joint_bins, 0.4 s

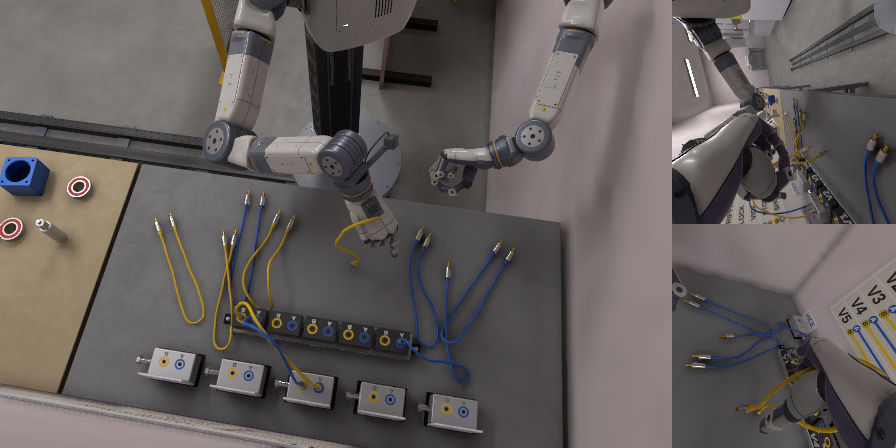R joints 60 33 -40 99 48 -90 26, 625 -170 201, 0 0 -100, 96 28 0, 66, tips 15 -8 124, 15 101 125, 6 43 74, -10 40 66, -21 39 60. L joints 110 25 -129 81 6 53 15, 579 -10 196, 40 -68 -62, 86 51 0, 0, tips 18 -41 106, 20 -49 107, 6 -45 64, -10 -42 57, -22 -41 52. Torso joints 709. Base. Camera 962 -377 1184, -36 12 -92, 34 94 -1

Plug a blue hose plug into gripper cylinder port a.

128 128 128 128 128 128 128 174 128 128 128 128 128 128 128 128 128 128 128 128 128 128 128 128 128 128 128 128 128 128 0 128 128 128 128 128 128 128 128 128 128 128 128 128 128 128 128 128 128 128
